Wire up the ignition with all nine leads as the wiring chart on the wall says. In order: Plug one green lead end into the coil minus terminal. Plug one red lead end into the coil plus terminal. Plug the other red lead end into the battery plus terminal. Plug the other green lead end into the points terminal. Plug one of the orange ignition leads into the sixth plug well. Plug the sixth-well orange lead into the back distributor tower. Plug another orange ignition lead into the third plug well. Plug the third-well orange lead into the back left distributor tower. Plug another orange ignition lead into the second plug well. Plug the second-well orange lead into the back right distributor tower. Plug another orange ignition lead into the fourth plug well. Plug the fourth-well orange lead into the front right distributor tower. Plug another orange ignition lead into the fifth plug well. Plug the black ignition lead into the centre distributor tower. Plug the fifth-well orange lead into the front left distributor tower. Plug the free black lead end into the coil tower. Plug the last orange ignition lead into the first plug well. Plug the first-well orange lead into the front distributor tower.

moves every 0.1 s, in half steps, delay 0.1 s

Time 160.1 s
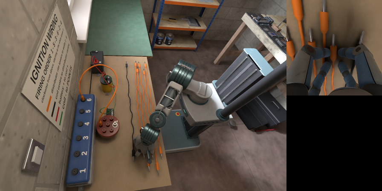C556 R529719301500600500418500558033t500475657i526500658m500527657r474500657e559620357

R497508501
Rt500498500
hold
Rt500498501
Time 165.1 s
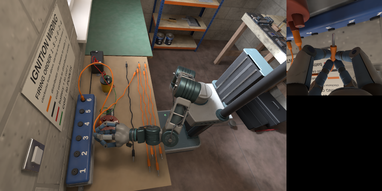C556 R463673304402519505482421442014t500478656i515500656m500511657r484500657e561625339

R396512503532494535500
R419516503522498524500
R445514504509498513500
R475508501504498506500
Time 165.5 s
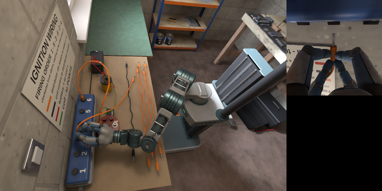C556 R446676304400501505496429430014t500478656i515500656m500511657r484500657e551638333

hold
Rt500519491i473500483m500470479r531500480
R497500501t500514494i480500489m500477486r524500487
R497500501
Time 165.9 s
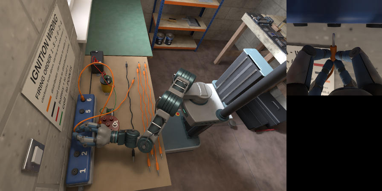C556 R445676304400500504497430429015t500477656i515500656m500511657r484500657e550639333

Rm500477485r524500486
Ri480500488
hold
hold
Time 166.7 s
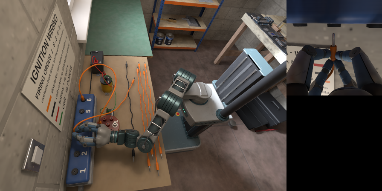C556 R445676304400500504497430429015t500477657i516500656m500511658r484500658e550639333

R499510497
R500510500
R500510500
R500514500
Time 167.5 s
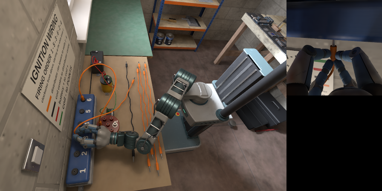C556 R445682304400500504497431428015t500477657i516500656m500511658r484500658e549644331

R499518502t500519491i474500484m500471480r530500481
Rt500520489i472500481m500469477r532500478
R500506500
Ri472500481
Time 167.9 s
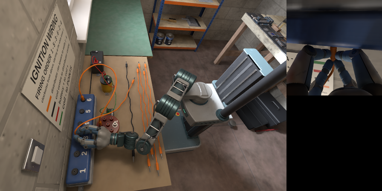C556 R445684304400501504497431428014t500478656i515500656m500511658r484500657e549645331

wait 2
R500504500t500517491i476500484m500473481r528500482
R499502502t500509496i489500493m500490491r513500491
R497500501t500501500i505500500m500508498r497500498
Rt500498501i509500501m500513500r492500500
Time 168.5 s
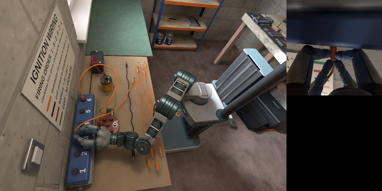C556 R444684304400501504496431428017t500477657i517500656m500513656r482500657e549644331

R497500501500500496500t500498501i509500502m500514501r492500501
R497498501498500490500i508500502r493500501
R499494502497500488500i504500501m500503501r497500501
R499494502498500486500i501500500r500500501
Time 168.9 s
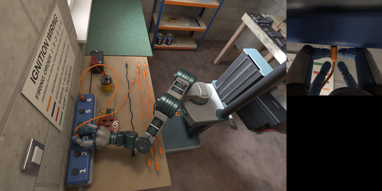C556 R444684304400507504492430429032t500475657i526500658m500526657r474500657e549641333

R497494501500500487500i499500500r501500500
R497496501498500486500
R496496503498500486500
R498494504498500486500i499500500
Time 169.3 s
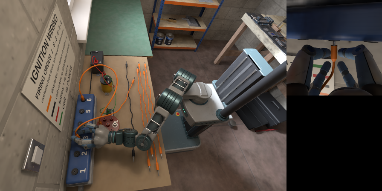C556 R444683304401517504485431429031t500475658i525500658m500525658r475500658e549635335

R498494504500500487500
R497496501498500486500
R497496501499500488500
hold
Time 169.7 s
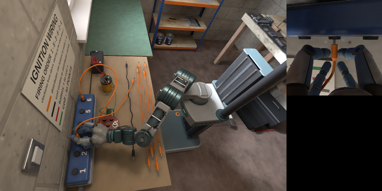C556 R443682305403526504479432430031t500475658i525500658m500525658r475500657e549631338

hold
hold
hold
Rt500505500i495500500m500495500r505500500
hold
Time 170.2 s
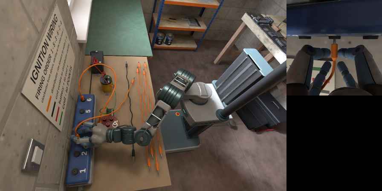C556 R443682305404526504479432430031t500475658i525500658m500525658r476500657e549630338

Rt500505500i495500500m500494500r505500500
Rt500500499i500500499m500494500r505500500
Rt500499499m500494500r505500500
Rm500494500r505500500
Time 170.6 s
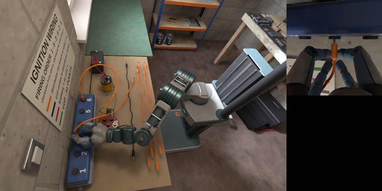C556 R443682305404526504479432430021t500477658i523500658m500518658r482500658e549630338

Rm500494500r505500500
Rm500494500r506500500
Rm500493499r507500499
Rm500497499r508500499
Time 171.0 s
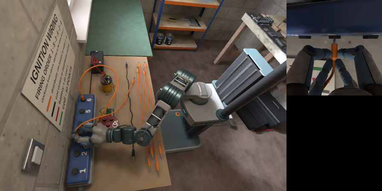C556 R443682305404526504479432430019t500477657i524500657m500514659r485500659e549630338

Rt500509496i487500494m500483491r517500491
Rt500519490i471500484m500468478r532500478
Rt500527484i460500472m500456464r543500464
Rm500457464r542500464
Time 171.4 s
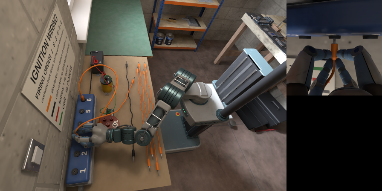C556 R443682305404526504479432430012t500481655i519500656m500512658r487500659e549630338

R499502502
R499506502
R499512502499500497500m500458465
R497518501
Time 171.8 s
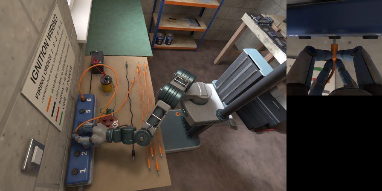C556 R443682305403526504479432430011t500482655i519500656m500512658r487500658e549630338

R497524501
R497530501502500496500
R497532501
R497528501
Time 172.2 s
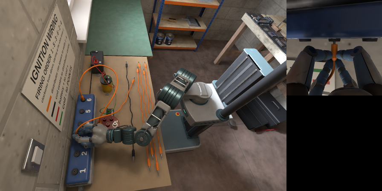C556 R443685305404527504478432430011t500482655i518500656m500512658r487500658e548632337

R499524502
R497524501
hold
hold
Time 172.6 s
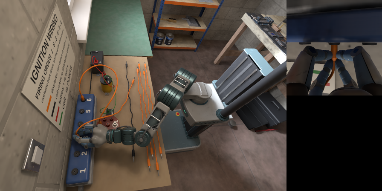C556 R443685304404526504479431430011t500482655i518500656m500512658r487500658e548632337

hold
R497512501t500522486i465500475m500460467r540500467
R497502501t500513493i478500486m500476481r524500481
R497500501t500499500i497500498m500501495r500500495
Rt500492503i507500502m500514500r487500500
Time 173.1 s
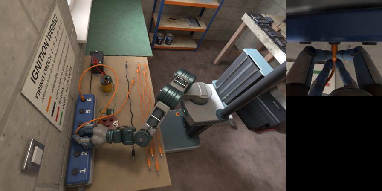C556 R443685304404528504478432430012t500481655i519500656m500512657r487500657e548631337

Rt500492503i508500502m500516501r485500501
R504500502t500492502i508500502m500514501r486500501
R527492500t500497500m500505500r490500500
R559480497503500499500t500500499i501500500r493500500
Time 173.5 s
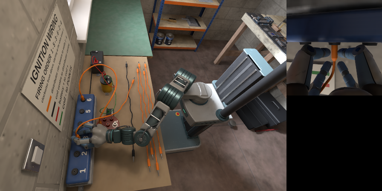C556 R444685305404528504477432430036t500472658i527500657m500528657r473500657e550630338

R591472499508498493500t500501500i499500500m500498500r496500500
R610466502514496485500t500501500r498500500
R620464509519494478500r500500501
R623466517523492475500r504500500
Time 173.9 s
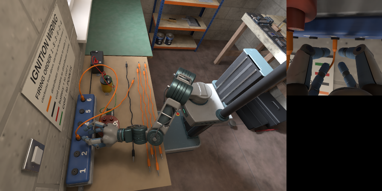C556 R463680305406534503475439425034t500473657i527500658m500526657r468500657e562617342

R622470528525490472500r505500500
R619470539525488470500
R612472554527486466500
R606476566528482465500
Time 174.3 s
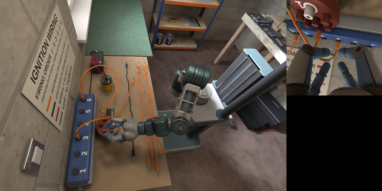C556 R488674311414551503472458414034t500473657i527500658m500526657r473500657e574602357

R597480580529480463500r501500500
R586484593529476463500
R572488604527474462500
R561494614525474461500
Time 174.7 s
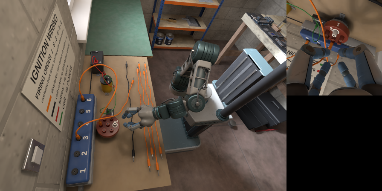C556 R508670328428570502479482404034t500473657i527500658m500526657r474500657e580592383

R546500622523472462500
R533504625522470464500
R521510628519470465500
R512514628516472466500
